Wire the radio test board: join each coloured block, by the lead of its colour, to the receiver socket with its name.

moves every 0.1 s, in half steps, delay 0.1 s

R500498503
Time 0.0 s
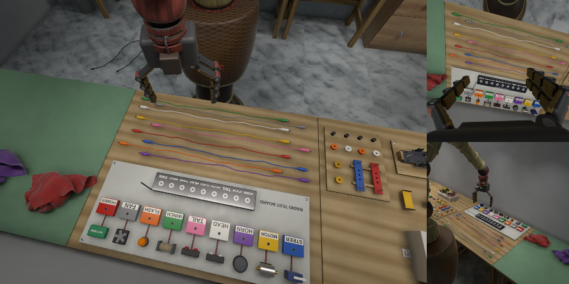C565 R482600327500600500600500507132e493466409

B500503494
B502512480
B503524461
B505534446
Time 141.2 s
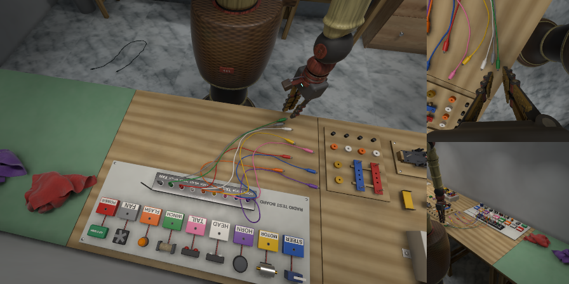C565 R572656355500600500468500595024e556487383

R494544505500508500500
R496546502500510500500
R495538504
R492520504
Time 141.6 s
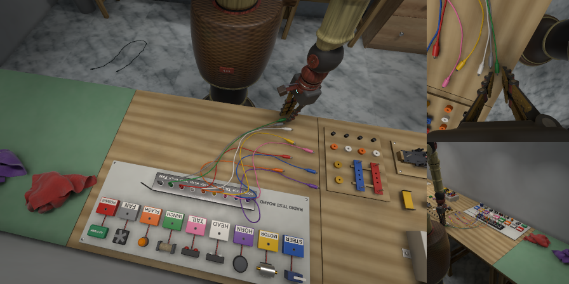C565 R571665355500600501474499597020e558493378

R487504501
R479498502
R473496503
R471496507
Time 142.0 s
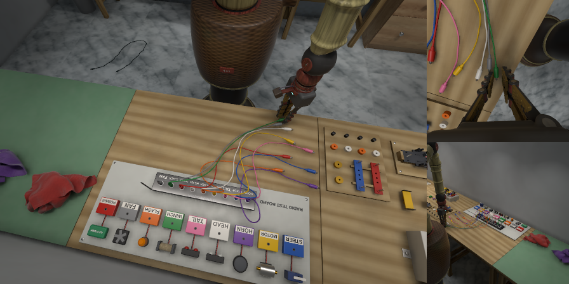C565 R568667355500600500474500597020e558495376

R474496509
R476498510
R485500507
R491504503
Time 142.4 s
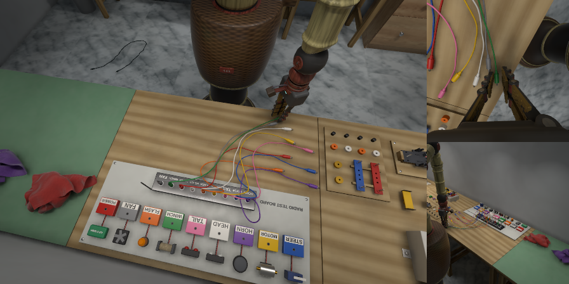C565 R563667357500600500474500597020e554495375

R496506502
R497506501
hold
hold
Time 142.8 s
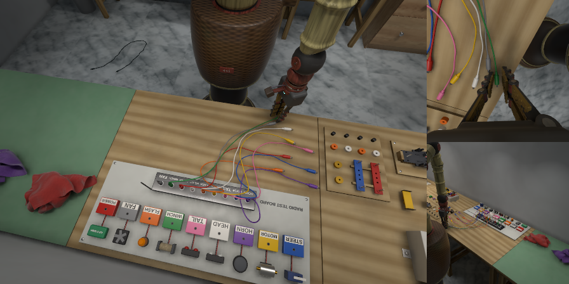C565 R563668357500600500474500597020e554495374

R498502503
R498500503500500500490
R498498503500500500490
R498498503500500500490
hold
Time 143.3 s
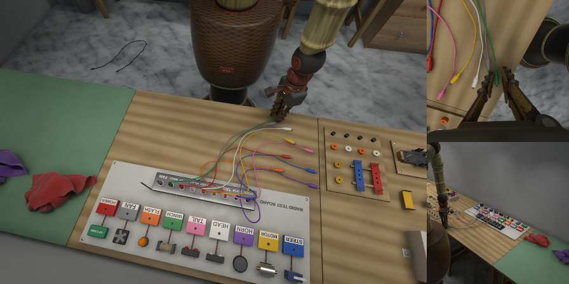C565 R563668357500600500474500597020e554495375

R499498502500500500484
hold
hold
hold
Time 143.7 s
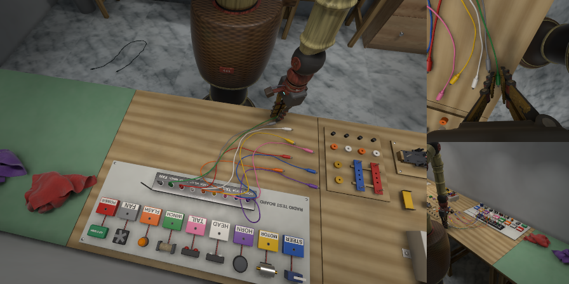C565 R563668357500600500474500597011e554496374

hold
hold
R497486501500508500500
R494472498500516500500
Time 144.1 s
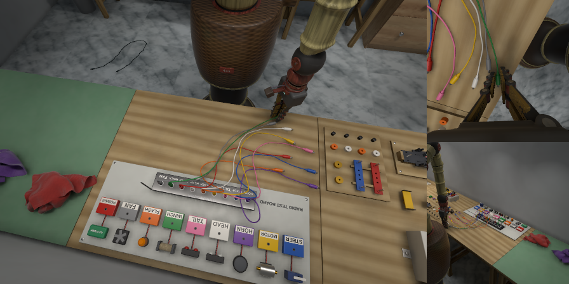C565 R563668357500600500474500597011e554496374

R485452490499526502500
R474442482499532504500
R457438463499534512500
R439442448500532517500
